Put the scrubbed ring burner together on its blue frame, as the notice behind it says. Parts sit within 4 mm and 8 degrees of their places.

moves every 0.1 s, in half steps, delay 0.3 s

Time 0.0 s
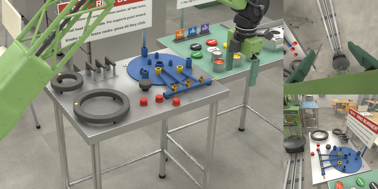C531 R582687580500600500549500413104e493574526

hold
B502500503
B507500512
B513500525
B520500537
B526500548
B531499557
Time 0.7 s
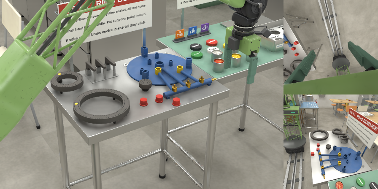C531 R581687586500600500551500414104e493574528

B536497565
B539495570
B541492574
B541490576
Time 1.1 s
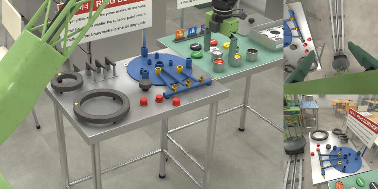C531 R568688623500600500563500423104e491574550

B540488576
B538486573
B535485568
B531485562
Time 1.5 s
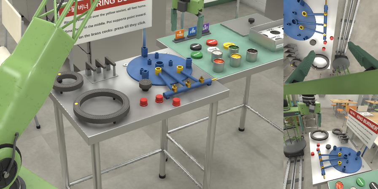C531 R542688670500600500579500439104e483574581

B525486554
B520487544
B514490533
B509494521
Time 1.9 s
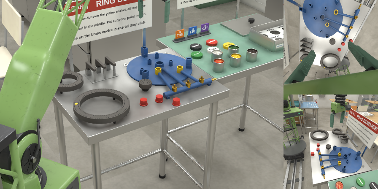C531 R512688703500600500590500456104e472574605

B504498509
hold
hold
hold
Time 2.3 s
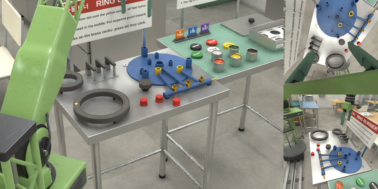C531 R498688714500600500593500464104e465574615

hold
R500502500
R500512500e500512500
R500526500e500526500
R500540500e500538500
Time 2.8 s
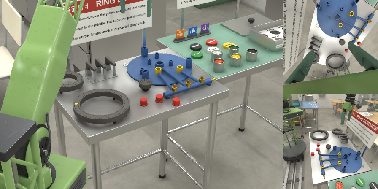C531 R498688714500600500593500464104e464574615

R500548500e500544503
R500552500e500546503
R500546500e500544500
R500542500e500542500
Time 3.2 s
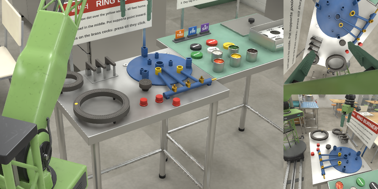C531 R498693714500600500593500464104e465579616

R500540500e500540500
R500540500e500540500
R500538500e500540500
R500538500e500540500
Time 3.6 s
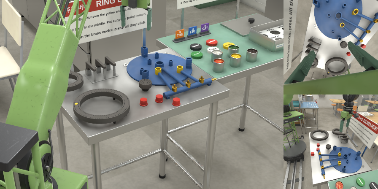C531 R498703714500600500593500464104e465589616

R500540500e500540500
R500540500e500540500
R500534500e498538499
R500524500e498534496
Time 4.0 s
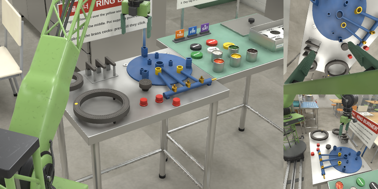C531 R498712714500600500593500464104e465598616

R500510500
hold
hold
hold
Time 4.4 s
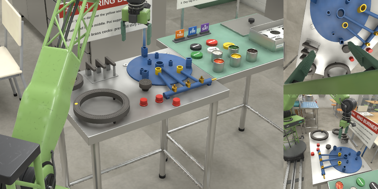C531 R498720714500600500593500464104e465606615

hold
R492506484500508500497
R483512464500520500491
R468518437500534500500
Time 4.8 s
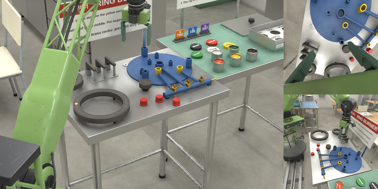C531 R498720714500600500593500464104e464606615

R457524418500544500492
R452528406500550500500
R451530401500554500492
R448530398500556500500
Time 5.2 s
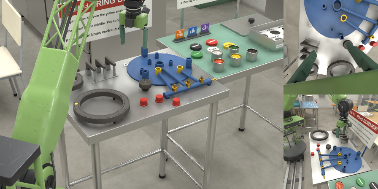C531 R494722706500600500587500451095e462601611

R448530398499556502492
R448530398499554502500
R449532399499554502493
R449530399497554500500
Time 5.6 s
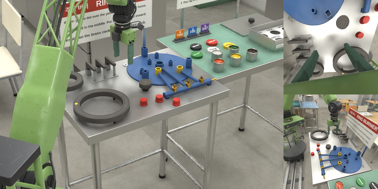C531 R483729685500600501561500421080e457590601

R450532398497556500492
R448532398500556500500
R448530398500554500492
R449530399499554502500
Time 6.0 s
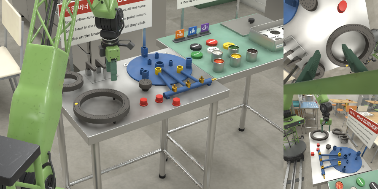C531 R472736663500600500524500403066e452583592

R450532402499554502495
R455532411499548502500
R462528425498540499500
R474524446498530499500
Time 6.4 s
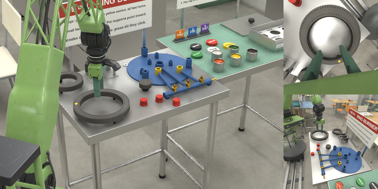C531 R461743640500600501482501402051e447578586

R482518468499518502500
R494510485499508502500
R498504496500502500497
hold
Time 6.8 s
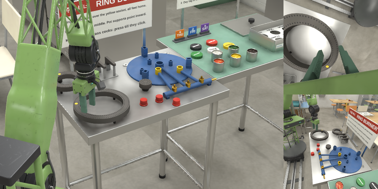C531 R453749624501600500452501412046e444577585

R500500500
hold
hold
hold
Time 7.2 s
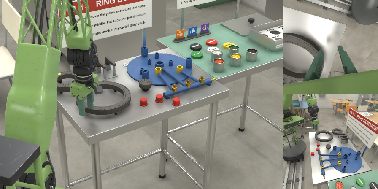C531 R452751622500600500449500414043e444577586

R502500524
R503498548
R504500569
R505498575
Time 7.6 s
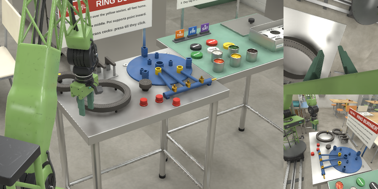C531 R452750622500600500449500414043e444577586

R504500566
R504498546
R503498525
hold
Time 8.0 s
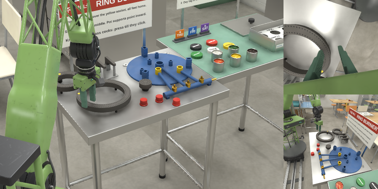C531 R452750637500600500449500414043e443580591

hold
hold
R498516499
R496534499
R496548499
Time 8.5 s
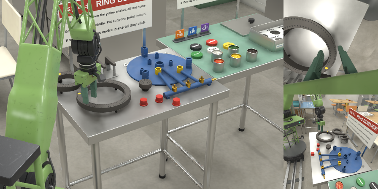C531 R453750642500600500449500414043e443582593

R498552499
R500546500
R500532500500500500460
R498514499502502501460
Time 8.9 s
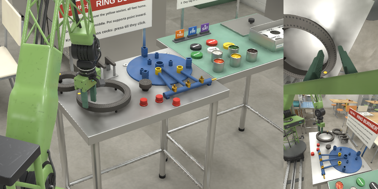C531 R452756641500600500449500414043e444586598

R500504500502500501460
R501500498500500500468
hold
R500500500
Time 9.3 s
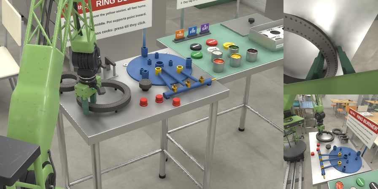C531 R452763641500600500449500414032e445591604

R500498500
R500486500493500502500
R502472501487500507500
R503454502476500514500
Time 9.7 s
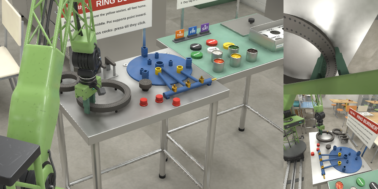C531 R452763641500600500449500414024e445591604

R505440507471500518500
R504432511467502520500
R508432516467502520500
R511434519467500520500
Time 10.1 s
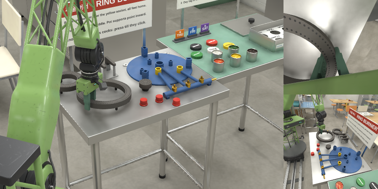C531 R452758641494599491450489414024e446589602

R516436522467500520500
R516438528467500520500
R518442532467500520500
R520440533467500520500
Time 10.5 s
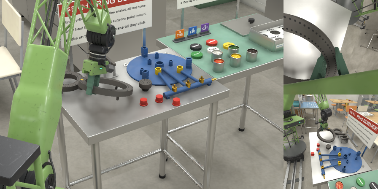C531 R454744644480592467453461421024e451590602

R521438534467500520500
R520432533472500516500
R522428527481496511500
R538434520491482505500
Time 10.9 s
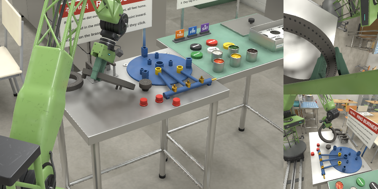C531 R457731650467577445461436434023e457598609

R562442518495464503500
R585460518497444500500
R599476519501432498500
R603486527503428500500
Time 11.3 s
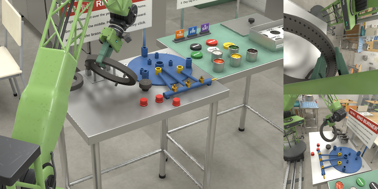C531 R463717656464562430472421445023e460604615

R604490539504426501500
R603490550506424499500
R601490559506424499500
R595490570504426501500
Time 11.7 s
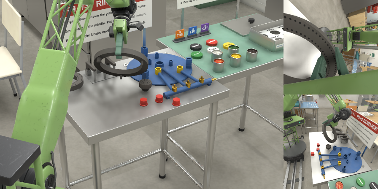C531 R484712660499559419500419441023e459609620

R590490580505426504500
R581490588505424504500
R573490595505424504500
R562490602505426504500
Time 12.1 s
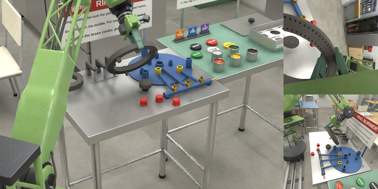C531 R506711672542559431531419450023e456611622

R553488605505426504500
R540488608503424505500
R531488610501424506500
R519488609501426506500
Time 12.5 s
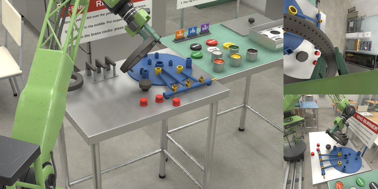C531 R523711692572559463553419474023e454610621

R509490606501426506500
R497492592501434506500
R492500575499444507500
R489506550498460506500
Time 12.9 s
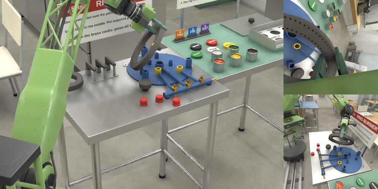C531 R531710716581559507558419506023e456607619

R492508527498476503500
R491506511499488504500
R494500501498496506500
hold
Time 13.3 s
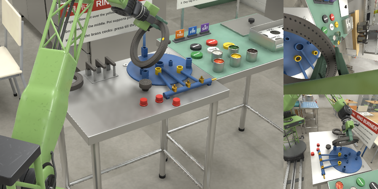C531 R531711733571559539552419529023e459607617

hold
hold
R497494498496500505500
R500500497494500508500
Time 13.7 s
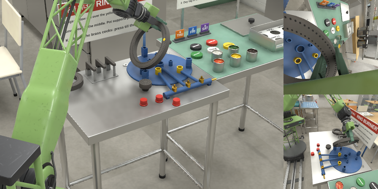C531 R530712735568559542550420532023e460607618

R506510499493502512500
R512520504493500515500
R512524507492500517500
R515528507488500519500
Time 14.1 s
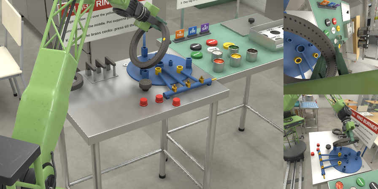C531 R530712735567561542551421533023e460607618

R518538509486500522500
R523544510486500525500
R520544510486498525500
R520546510485498526500
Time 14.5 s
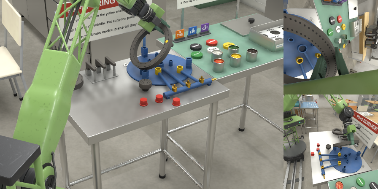C531 R534718737561570537560429537024e465612620

R520548510483498528500
R520552510482500529500
R515552510482498529500
R514552508483500532500
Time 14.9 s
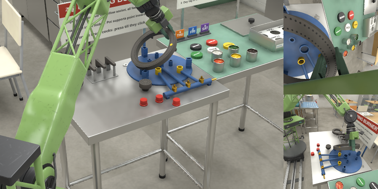C531 R539727740547584528571445544024e473621625

R511556506481500531500
R508556506481500531500
R506556502482500529500
R503554500485500526500
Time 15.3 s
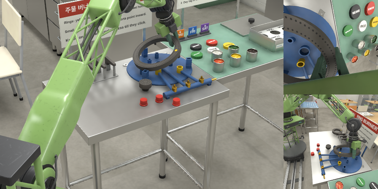C531 R543739742528594517580467549024e483637632

R500542500487500523500
R498532499488500519500
R498522496490500515500
R498516496493500512500
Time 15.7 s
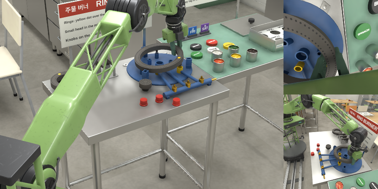C531 R545753743509599506585489552024e492658639

hold
hold
R500500497496502505500
R500498497
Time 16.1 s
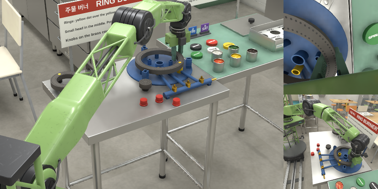C531 R545759743499600499585501553024e496670642

hold
R497506498499500502512
hold
hold
